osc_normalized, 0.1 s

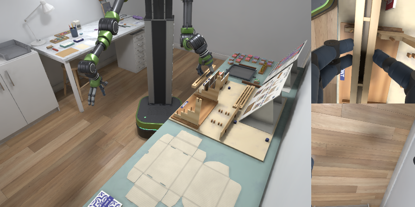R 691 -326 137, 19 -3 -98, 96 -22 19, 126, tips 0 -75 146, 12 74 147, -12 74 147. L 492 349 218, -17 7 -98, 50 87 -3, 20, tips 0 19 144, 12 -18 146, -12 -18 147. Base. Camera 1711 167 914, -78 -10 -61, -10 99 -3

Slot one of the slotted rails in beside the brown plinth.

[0.000, 0.000, 0.000, 0.000, 0.000, 0.000, -1.00, 0.000, 0.000, 0.000, 0.000, 0.000, 0.000, 0.000, 0.000, 0.000, 0.098, -0.095, -0.064, -0.006, 0.005, 0.002, 0.92, 0.000, 0.000, 0.000, 0.000, 0.000, 0.000, 0.000, 0.000, 0.000, 0.000, 0.000, 0.000]
